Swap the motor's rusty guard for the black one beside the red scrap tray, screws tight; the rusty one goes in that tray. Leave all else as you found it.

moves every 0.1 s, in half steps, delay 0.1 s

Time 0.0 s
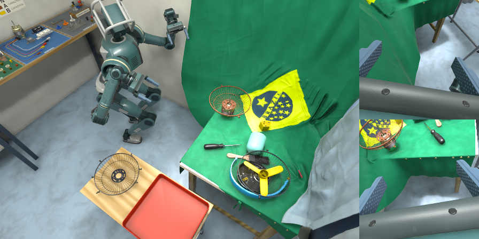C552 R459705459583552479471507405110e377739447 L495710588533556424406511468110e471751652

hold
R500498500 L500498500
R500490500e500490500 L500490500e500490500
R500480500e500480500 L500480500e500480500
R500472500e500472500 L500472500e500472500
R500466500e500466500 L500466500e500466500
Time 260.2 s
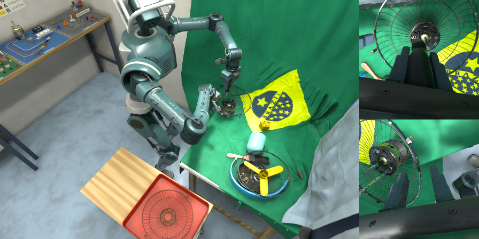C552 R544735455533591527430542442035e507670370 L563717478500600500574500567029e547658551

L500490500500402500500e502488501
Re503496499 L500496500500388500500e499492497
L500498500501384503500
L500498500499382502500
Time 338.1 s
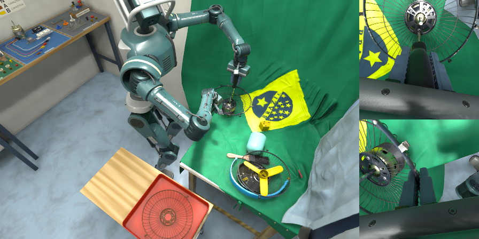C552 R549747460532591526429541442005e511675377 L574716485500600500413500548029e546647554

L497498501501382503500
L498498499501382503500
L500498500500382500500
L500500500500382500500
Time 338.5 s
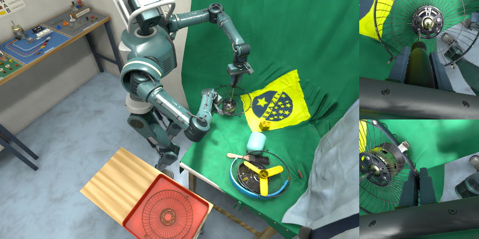C552 R549747460532591526429541442005e512675377 L574715485500600500408500462029e546645553

L500500500500382500500
L500500500502380501500
L498500499501382503500
L500500500499382502500
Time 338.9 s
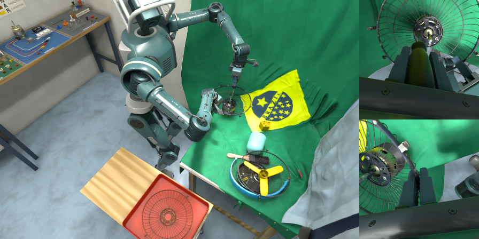C552 R549747460532591526429541442005e512675377 L574716485500600500472500404029e546644553

L500498500500382500500e499484496
L500498500502382501500
L498500499502382501500
L500504500502386501500
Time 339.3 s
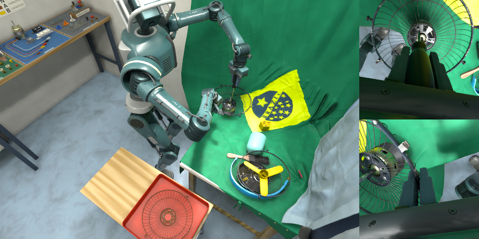C552 R549747460532591526429541442005e512675377 L574715485500600500557500418029e546642552

L500504500500406500500
L500506500500482500500
L500510500500564500500
L500508500498604499500
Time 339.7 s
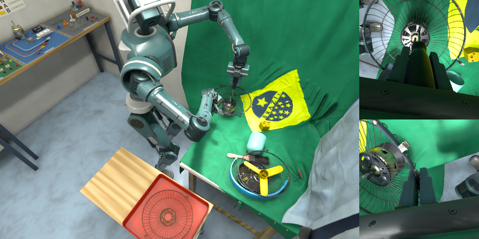C552 R549747460532591526429541442005e511675377 L574717485500600501592500461029e546642552

L499506502498616499500
L497506501498620499500e501508503
L498506499500620500500
L500506500500620500500
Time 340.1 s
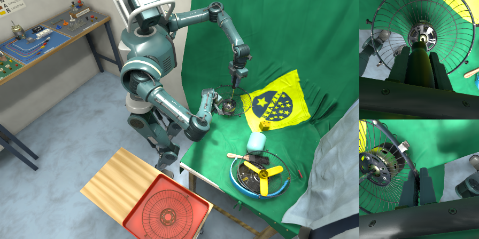C552 R549747460531591526429541443005e512675377 L574717485501600500533500406029e546643552

L499506502500618500500
L499506502498620499500
L499506502498620499500
L499506502500620500500e499502502
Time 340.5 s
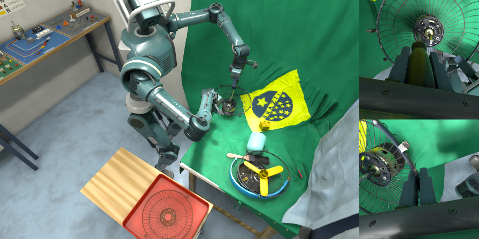C552 R549747460532591526429541443005e511675377 L574717485501600500447500415029e546645553

L499506502500618500500
L500506500500620500500
L499506502500620500500
L499506502500620500500
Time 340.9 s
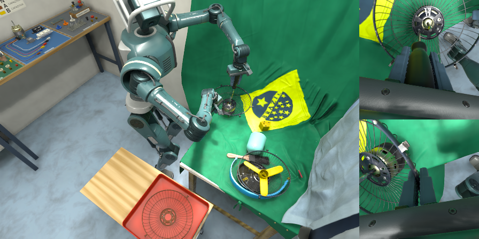C552 R549747460532591526429541443005e511675377 L574717485500600500401500489029e546646553

L499506502500618500500
L500506500500620500500
L500504500500620500500e500502500
L500504500498618499500
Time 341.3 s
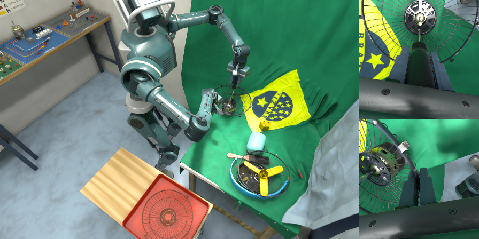C552 R549747460532591526429541443005e512675377 L574717485500600500429500571029e546648553

L500504500498618499500
L500504500500620500500
L500504500500618500500
L500504500498604499500e500498500
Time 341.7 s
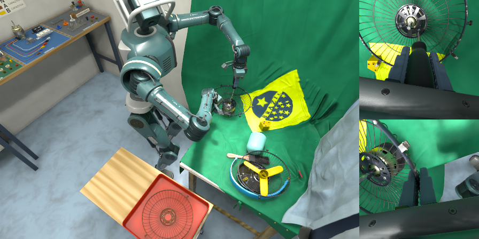C552 R549747460532591526429541443005e511675377 L574717485500600500511500599029e546649553

L500502500498588499500
L500502500500552500500
L500502500500518500500
hold
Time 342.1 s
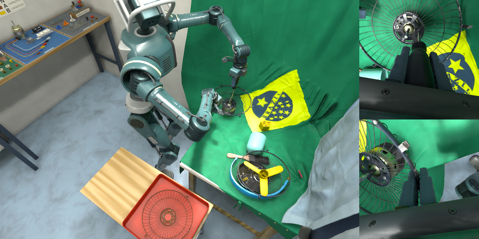C552 R549747460532591526429541443005e511675377 L574717485500600501567500574029e546649553

hold
L500496500500462500500
L500490500500424500500
L500490500500400500500
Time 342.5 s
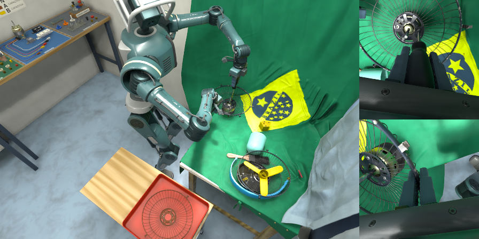C552 R549747460532591526429541443005e511675377 L574717485500600500560500580029e546649553

L500496500500388500500
L500498500499384502500
L500498500499384502500
L499498502500382500500e500492500
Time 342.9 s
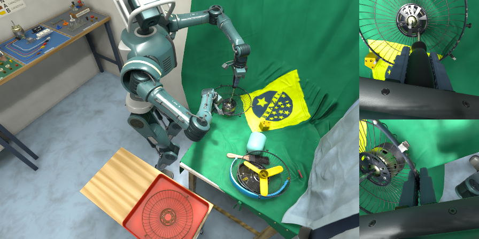C552 R549747460532591526429541442005e512675377 L574716485499600500483500598029e546648553

L499500502502380501500
L500500500502382501500
L498500499500382500500
L500498500500380500500e498486499
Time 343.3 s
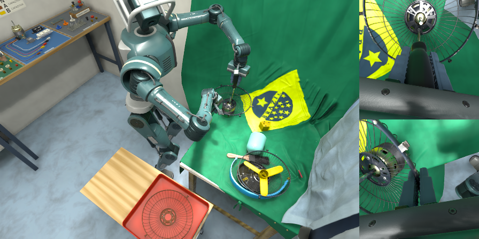C552 R549747460532591526429541442005e511675377 L574716485500600500413500548029e546647553

L499498502499382502500
L498498499500384500500
L500500500502382501500
L500500500501382503500
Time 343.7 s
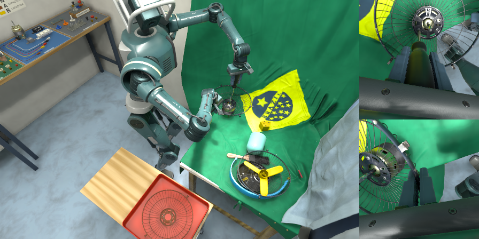C552 R549747460532591526429541442005e512675376 L574715485500600499408500462029e546645553

L500500500500380500500
L500500500500380500500
L498500499500382500500
L500498500502382501500e499486496
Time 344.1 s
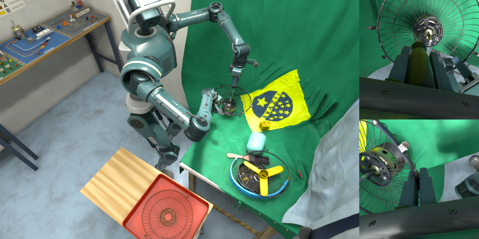C552 R549747460532591526429541442005e512675377 L574716485500600500473500404029e546644553

L500498500501382503500
L500500500499382502500
L498502499500384500500
L500500500502386501500
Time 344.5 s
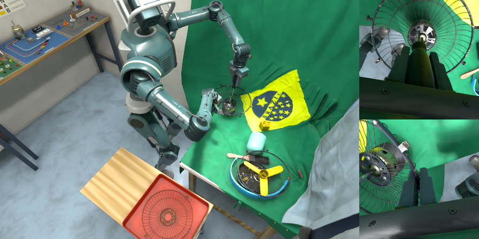C552 R549747460532591526429541442005e511675377 L574716485500600500558500418029e546642552

L500504500502406501500
L500508500500484500500
L500510500498564499500e500502500
L500506500498604499500e501508503
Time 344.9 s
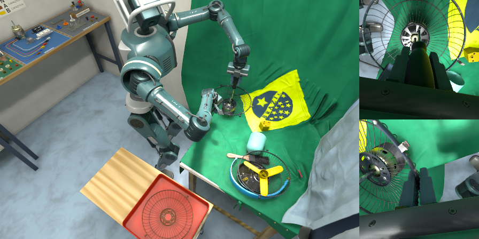C552 R549747460532591526429541442005e511675377 L574717485500600501592500461029e546641551

L498506499498616499500
L497506501498618499500
L497506501498620499500
L500506500500620500500
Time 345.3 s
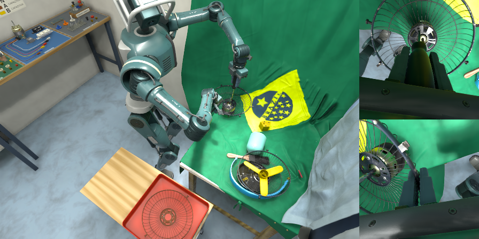C552 R549747460532591526429541443005e511675377 L574717485501600500534500406029e546643552

L500506500500620500500e500506500
L499506502500620500500
L499506502498620499500
L499506502498620499500
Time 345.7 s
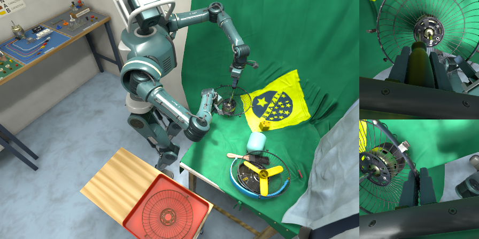C552 R549747460532591526429541443005e511675377 L574717485500600500447500415029e546644552

L499506502500620500500
L500506500500620500500
L500506500500620500500e500502500
L499506502498620499500
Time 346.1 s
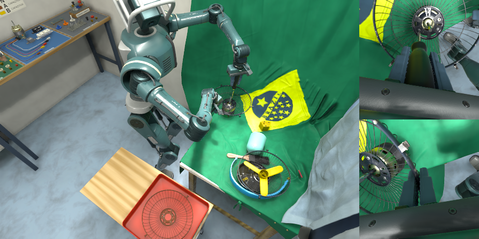C552 R549747460532591526429541443005e512675377 L574717485500600500401500488029e546647553

L499506502498620499500
L500506500500618500500
L500506500500620500500
L500506500498620499500
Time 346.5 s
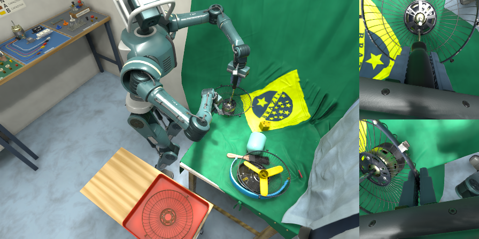C552 R549747460532591526429541443005e511675377 L574717485500600500429500570029e546647553

L499504502498620499500e500500500
L500504500498620499500
L500504500500618500500
L500504500500606500500
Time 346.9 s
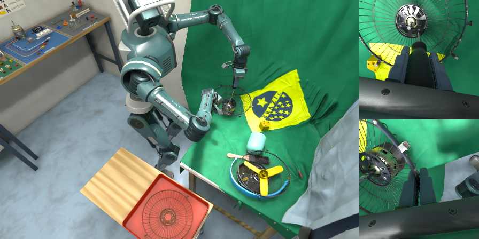C552 R549747460532591526429541443005e511676376 L574717485500600500511500599029e546648553

L498502499498590499500
L500502500498554499500
L500502500
hold
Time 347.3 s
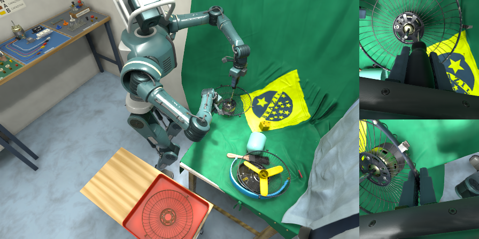C552 R549747460532591526429541443005e512675377 L574717485500600500567500574029e546649553

hold
hold
L500496500500464500500
L500490500500424500500
L500490500500400500500
